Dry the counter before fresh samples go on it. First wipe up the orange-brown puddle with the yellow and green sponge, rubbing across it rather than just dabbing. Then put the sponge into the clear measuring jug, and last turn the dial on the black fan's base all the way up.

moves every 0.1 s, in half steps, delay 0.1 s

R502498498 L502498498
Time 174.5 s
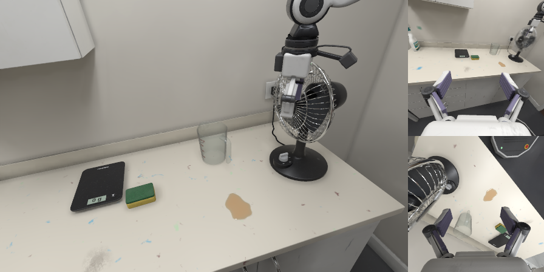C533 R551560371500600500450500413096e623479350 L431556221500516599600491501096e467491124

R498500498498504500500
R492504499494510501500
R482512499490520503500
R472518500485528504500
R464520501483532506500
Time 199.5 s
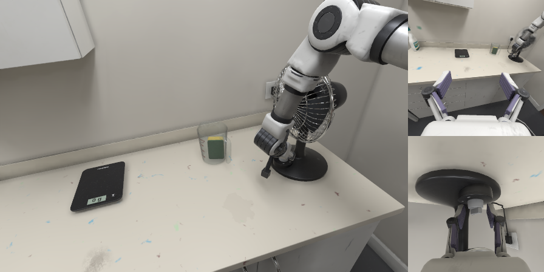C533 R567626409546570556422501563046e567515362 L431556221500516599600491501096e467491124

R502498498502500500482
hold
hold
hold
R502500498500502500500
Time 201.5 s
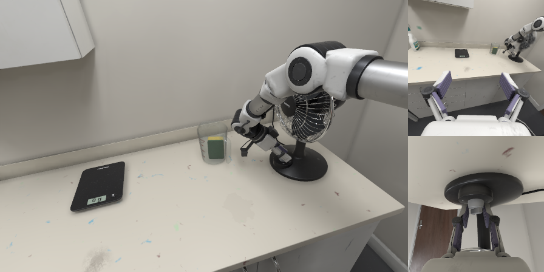C533 R567626408572569496504501600030e557533360 L431556221500516599600491501096e467491124

R502500498502540500500
R504500499502536500500
R504500499502530500514
R504500499502518498500
hold
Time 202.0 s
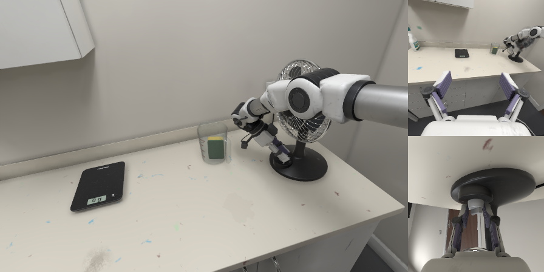C533 R567626408567570475534501594038e559547360 L431556221500516599600491501096e467491124

hold
R503496496
R503496496500488500500
R502496498500476500500
R503496496500468500500
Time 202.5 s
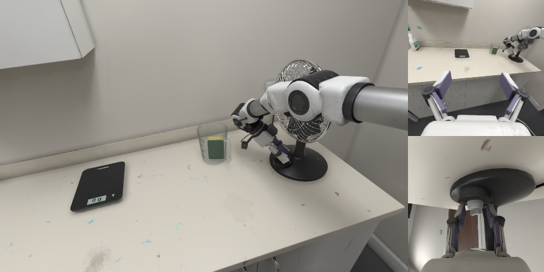C533 R567626408569569478531500595044e559548360 L431556221500516599600491501096e467491124

R502496498500464500500
R502496498500462500500
R502498498500462500500
R500498498500462502500
R500498498500462502500
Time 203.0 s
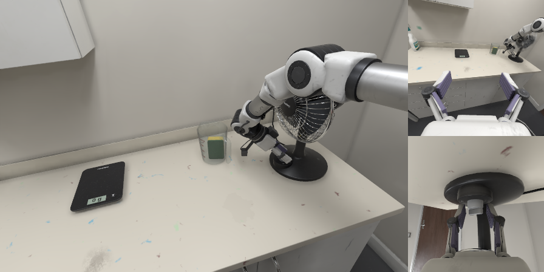C533 R567626408572569500500500600044e557534360 L431556221500516599600491501096e467491124

R502496498502462500500
R502498498502462500500
R502498498500462500500
R502498498500464500500
R502498498500464500500
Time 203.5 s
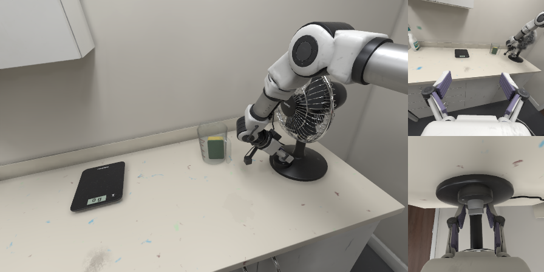C533 R567626408568569524467500594044e558524360 L431556221500516599600491501096e467491124

R502498498500462500500
R500498498500466500500
R500498498500472502500
R500498498500484502500
R502498498500494500500
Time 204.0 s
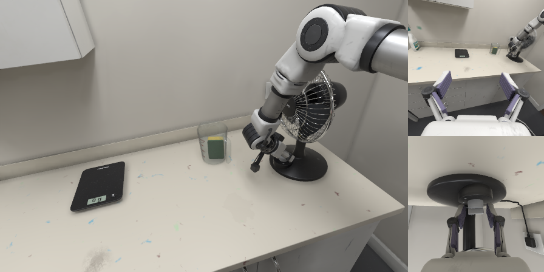C533 R567626408559570542442500582044e561518360 L431556221500516599600491501096e467491124

hold
R502500498500500500483
hold
hold
hold
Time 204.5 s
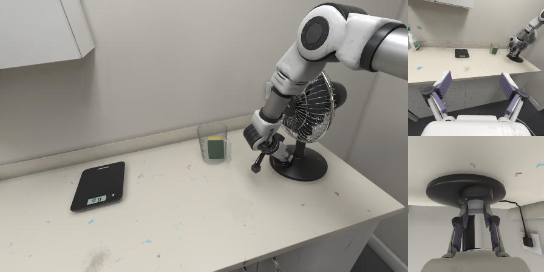C533 R567626408558569542441500581031e561518361 L431556221500516599600491501096e467491124

R502498498500502500500
R504498499500512500495
R504498499500524500500
R504498499500532500500
R504498499500536498500
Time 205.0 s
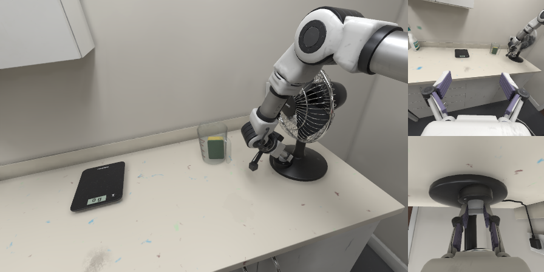C533 R567626408562570535451500587031e560519360 L431556221500516599600491501096e467491124

R504498499500536498500
R504498499500536500500
R504498499502536500500
R504498499502538498500
R504498499502538498500
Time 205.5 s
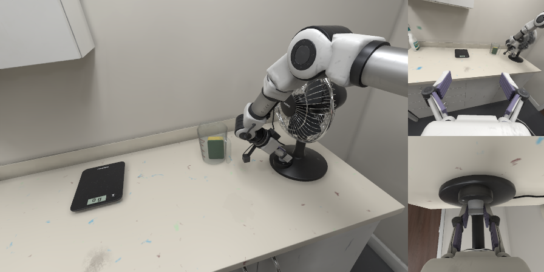C533 R567626408570570513481500598031e558525360 L431556221500516599600491501096e467491124

R504498499502538498500
R504498499502536500500
R504498499502536500500
R504498499502538498500
R504498499502536498500
